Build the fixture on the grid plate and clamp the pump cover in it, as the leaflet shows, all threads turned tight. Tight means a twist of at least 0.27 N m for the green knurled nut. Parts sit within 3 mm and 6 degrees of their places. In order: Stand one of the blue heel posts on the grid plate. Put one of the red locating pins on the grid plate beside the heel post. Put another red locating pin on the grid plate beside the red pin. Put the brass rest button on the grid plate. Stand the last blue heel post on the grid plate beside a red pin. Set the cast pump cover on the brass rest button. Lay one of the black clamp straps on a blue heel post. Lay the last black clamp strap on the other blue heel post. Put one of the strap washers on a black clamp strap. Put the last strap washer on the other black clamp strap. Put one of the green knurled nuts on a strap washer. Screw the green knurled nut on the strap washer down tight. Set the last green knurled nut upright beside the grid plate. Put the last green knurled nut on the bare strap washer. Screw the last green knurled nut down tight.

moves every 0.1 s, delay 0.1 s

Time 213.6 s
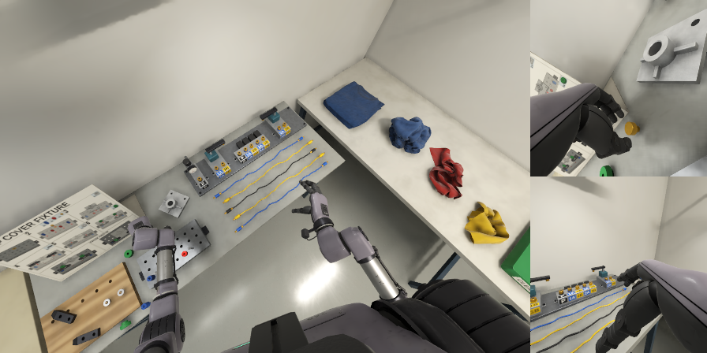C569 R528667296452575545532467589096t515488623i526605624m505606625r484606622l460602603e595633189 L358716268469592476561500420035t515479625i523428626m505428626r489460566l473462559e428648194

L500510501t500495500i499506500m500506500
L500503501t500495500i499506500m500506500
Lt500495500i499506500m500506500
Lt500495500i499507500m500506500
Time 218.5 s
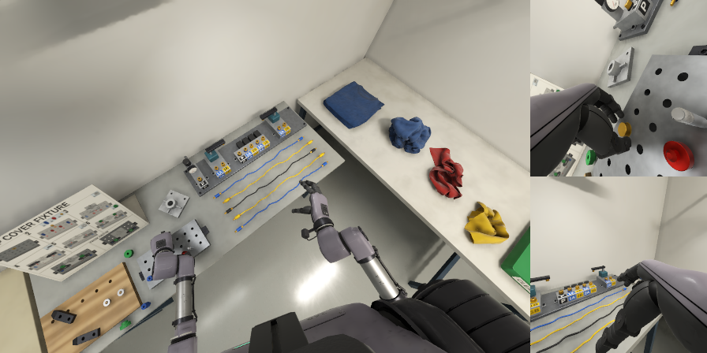C569 R528667296452575545532467589096t515488623i526605624m505606625r484606622l460602603e595633188 L384716253465593486538501407034t515478624i523429625m505429625r489460565l473463559e443647168

Lr500500501
hold
L500499500
L500489500
L499478498
L497470488500497500500
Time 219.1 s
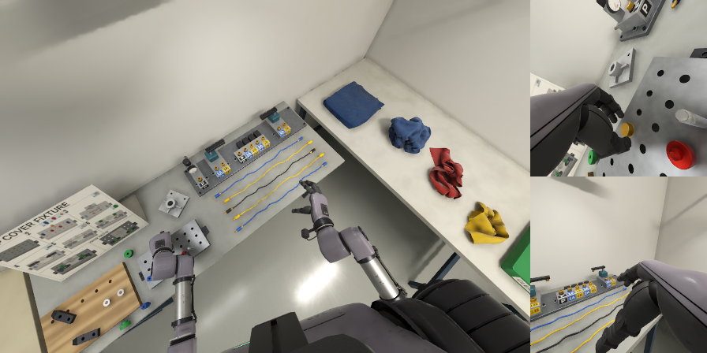C569 R528667296452575545532467589096t515488623i526605624m505606625r484606622l460602603e595633189 L384713253465593486538501407034t515478624i523429625m505429625r489460566l473462559e443647167

L494468476499493500500
L491479462499490500500
L489489454499488501500
L488495450499488501500
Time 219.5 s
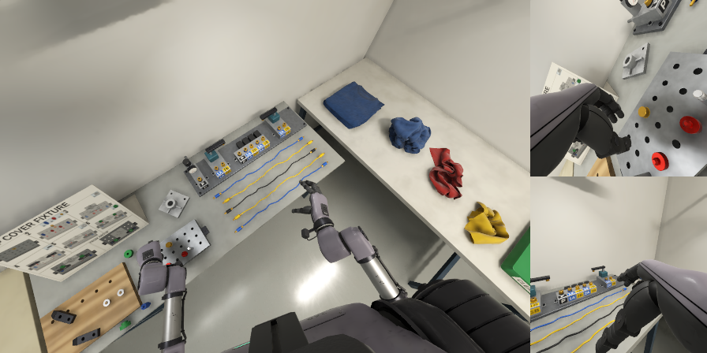C569 R528667296452575545532467589096t515488623i526605624m505606625r484606622l460602603e596633189 L381702241466592482548500412034t515478624i523429625m505428625r489460566l473462559e439642156

L488496450499487501500
L488496450499487501500
L488496449499487501500
L488496450499487501500
